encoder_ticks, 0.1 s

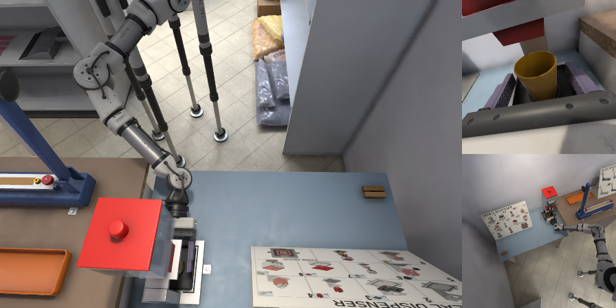R joints 75 82 -117 84 -12 -51 -65, 845 -441 795, 75 -62 -22, -64 -77 -1, 86. Torso joints 600. Base. Camera 1046 -357 1525, -43 28 -86, 61 79 -5
2907,2975,722,3005,1907,1472,1312,86,600,0,0,2048

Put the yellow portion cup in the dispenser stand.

2912,2977,721,3014,1906,1468,1311,86,600,0,0,2048
